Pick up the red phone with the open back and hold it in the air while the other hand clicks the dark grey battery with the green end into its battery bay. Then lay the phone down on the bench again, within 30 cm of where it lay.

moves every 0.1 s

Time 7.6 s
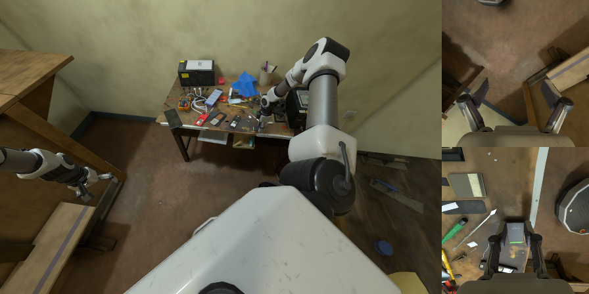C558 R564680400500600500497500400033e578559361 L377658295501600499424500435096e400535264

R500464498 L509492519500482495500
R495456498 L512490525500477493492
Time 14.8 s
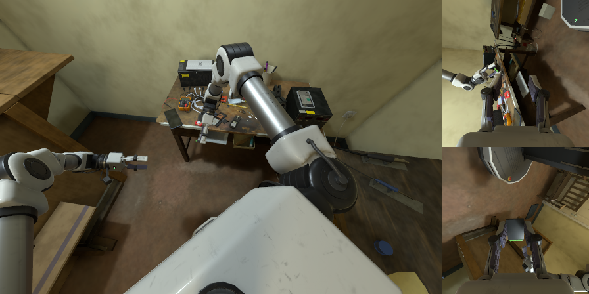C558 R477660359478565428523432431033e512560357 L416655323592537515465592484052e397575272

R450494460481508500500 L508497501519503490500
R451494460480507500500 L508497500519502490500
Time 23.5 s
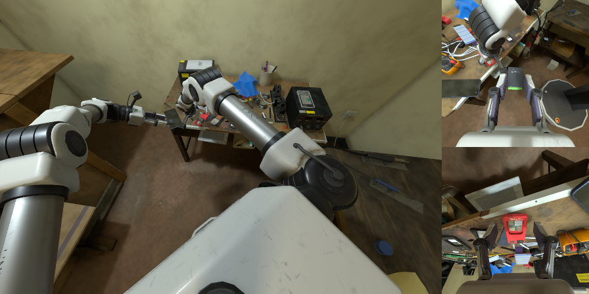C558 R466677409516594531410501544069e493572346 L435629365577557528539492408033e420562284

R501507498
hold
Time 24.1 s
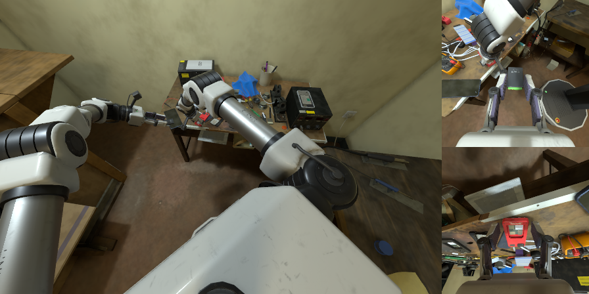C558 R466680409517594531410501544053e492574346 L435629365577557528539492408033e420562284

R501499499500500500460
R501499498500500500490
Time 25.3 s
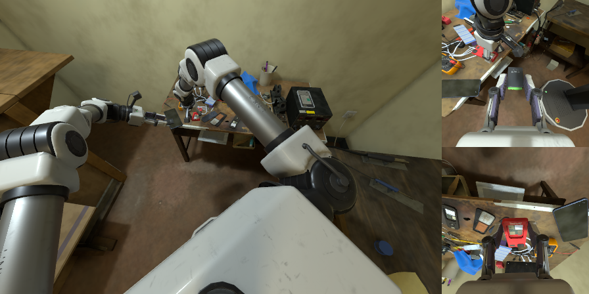C558 R464660401509598519401510495049e495552345 L435629365577557528539492408033e420562284

R495485475486456501500
R494484475489456503500
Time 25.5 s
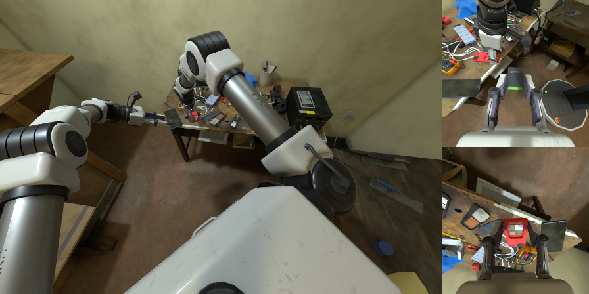C558 R463658396504599512407508465049e496548344 L435629365577557528539492408033e420562284

R493483476491455506500
R493482476492455508500
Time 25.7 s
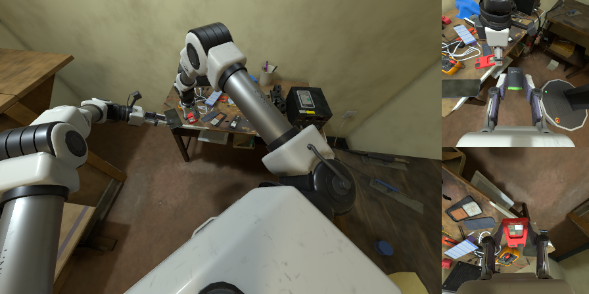C558 R462655392498600506422502438049e497544343 L435629365577557528539492408033e420562284

R494482477494456509500
R493482477496455510500
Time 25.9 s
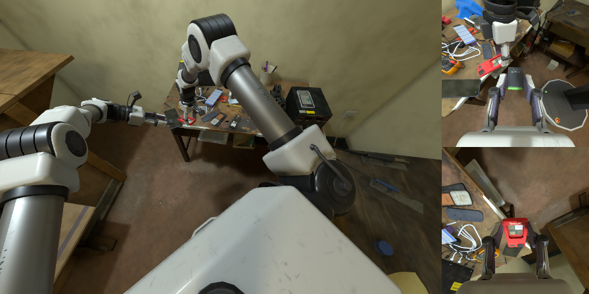C558 R461651387491600500444495418049e499540343 L435629365577557528539492408033e420562284

R492481477499455512500
R492480477501455513500
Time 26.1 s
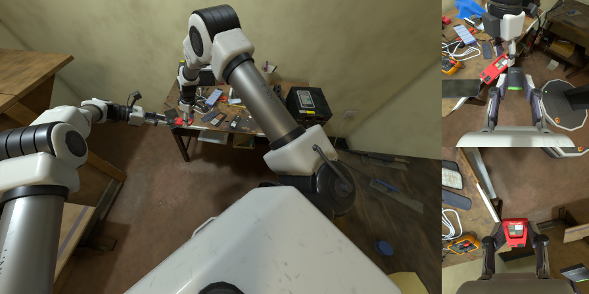C558 R459648383485599495472491405049e500536342 L435629365577557528539492408033e420562284

R492480478503457514500
R491481479505459514500
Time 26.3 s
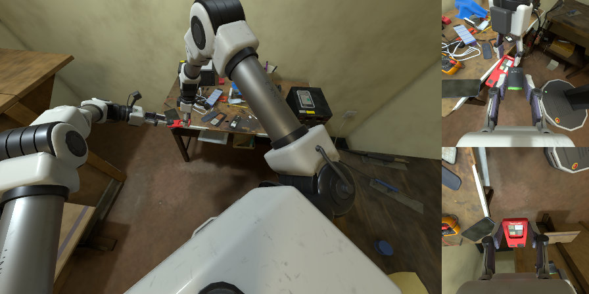C558 R458644379478597491501491400049e502532341 L435629365577557528539492408033e420562284

R485482480505466513500
R478484481504476510500
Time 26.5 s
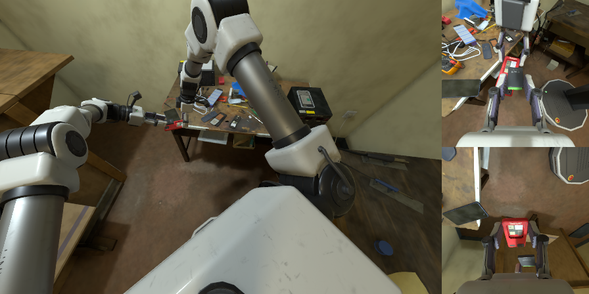C558 R455641375472595489526496404049e502529340 L435629365577557528539492408033e420562284

R475486483503486506500
R475486486
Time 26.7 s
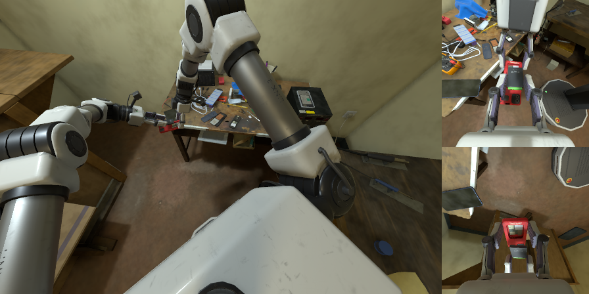C558 R450638372469594487537500407049e500527337 L435629365577557528539492408033e420562284

R481487490500498501500
R490489494
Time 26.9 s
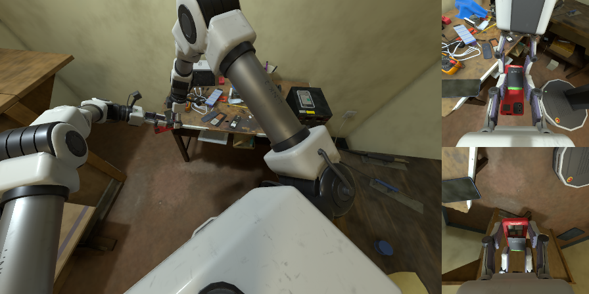C558 R446636370469594487538500408049e497526334 L435629365577557528539492408033e421562284

R497492497
hold
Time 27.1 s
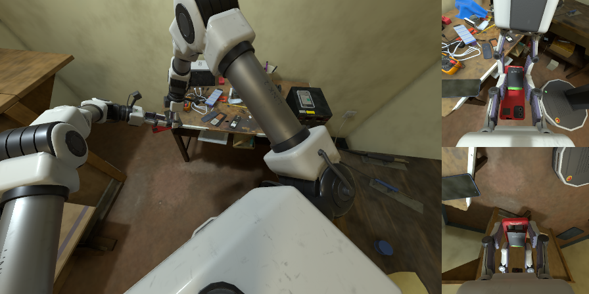C558 R446634370469594487538500408049e497526333 L435629365577557528539492408033e421562284

hold
hold
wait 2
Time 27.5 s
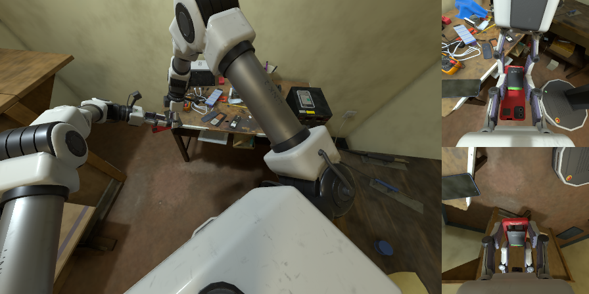C558 R445634370468594487538500408049e497526333 L435629365577557528539492408033e420562284

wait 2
L500501497
L500503497501500499500
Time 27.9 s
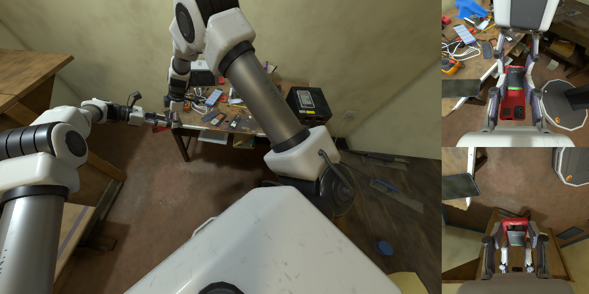C558 R445634370468594487538500408049e497526333 L435629365577557528539492408033e420562284

L500504497
L500504498500500499500
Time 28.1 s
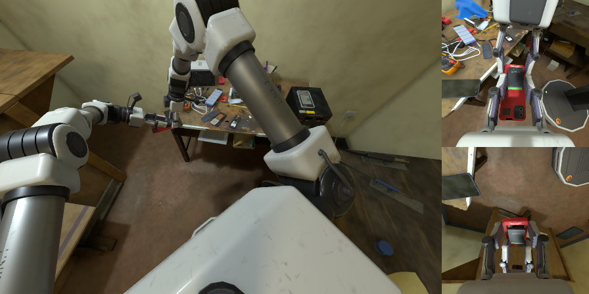C558 R446634370468594487538500408049e497526333 L435630365578556528539493408033e420563284

L501502499
L502501500
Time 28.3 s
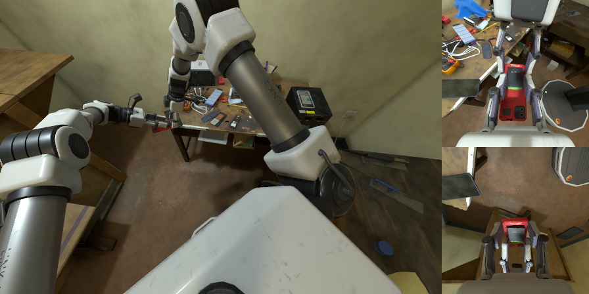C558 R446634370468594487538500408049e497526333 L435631365578556528539492408033e420565284

L502499500501500500500
L502500500
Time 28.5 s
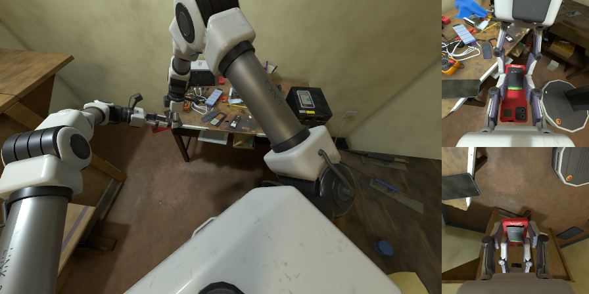C558 R446634370468594487538500408049e497526333 L435631366578556528539492408033e420565284

L502500499503500499500
L501500498505500498500
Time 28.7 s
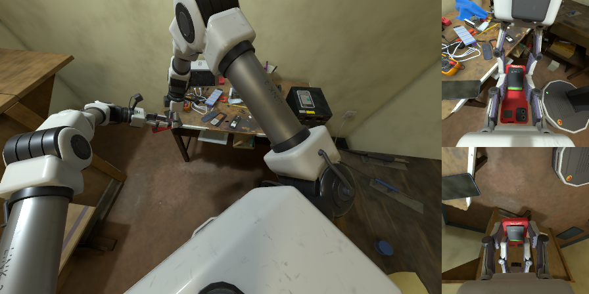C558 R446634370468594487538500408049e497526333 L436631366578555529539494408033e420566284

L500500497506500497500
L500500497506500498500
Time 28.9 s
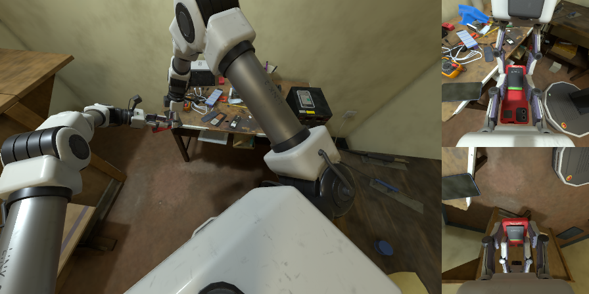C558 R446634370468594487538500408049e497526333 L435632366579552531539497408033e419565284

L500500497505500498500
L500500497
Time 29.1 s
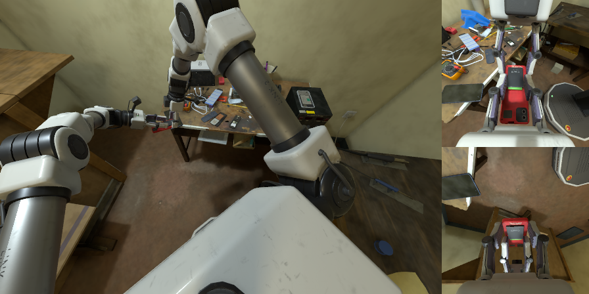C558 R446634370468594487538500408049e497526333 L435632366580550533539499408033e419565284

L500499497
L500499497501500500500
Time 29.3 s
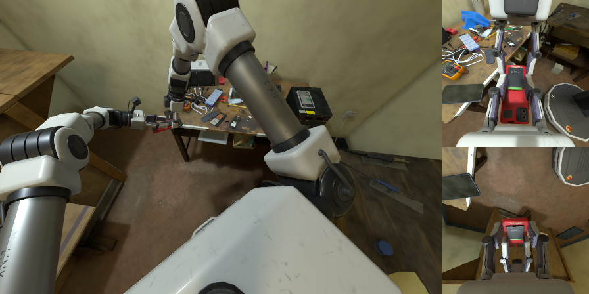C558 R446634370468594487538500408049e497526333 L435632366580550533539500408033e419565284

hold
hold
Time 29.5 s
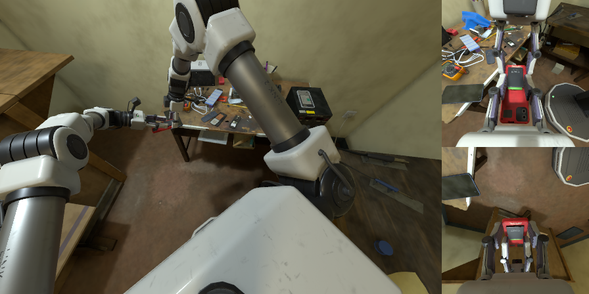C558 R445634370468594487538500408049e497526333 L435632366580550534539500408033e419565284

hold
L501499498500500500510
L501499498500500500509
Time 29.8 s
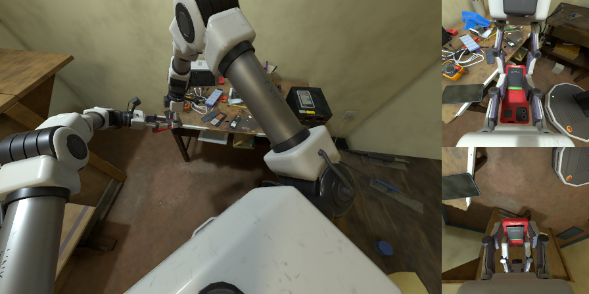C558 R446634370468594487538500408049e497526333 L435632366580550534539500408034e419565284

hold
hold
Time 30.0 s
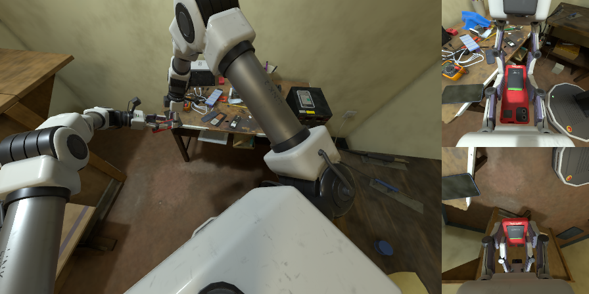C558 R446634370468594487538500408049e497526333 L435632366580550533538500408042e419565284

L501497497
L502494498
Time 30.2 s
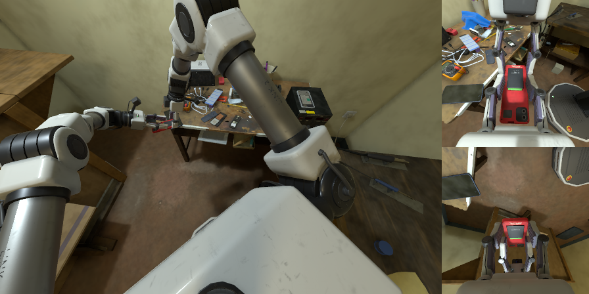C558 R446634370468594487538500408049e497526333 L435632365580550533538500408042e419565284

L505493499500500500480
L510495501
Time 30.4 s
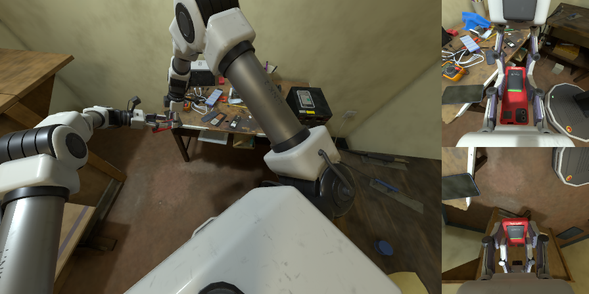C558 R446634370468594487538500408049e497526333 L436631366580550533539500408031e420564284

L510498501
hold
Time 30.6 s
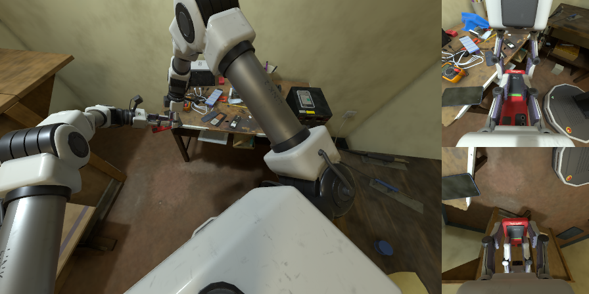C558 R445634370468594487538500408049e497526333 L438630366580550533539500408022e421563284

hold
hold
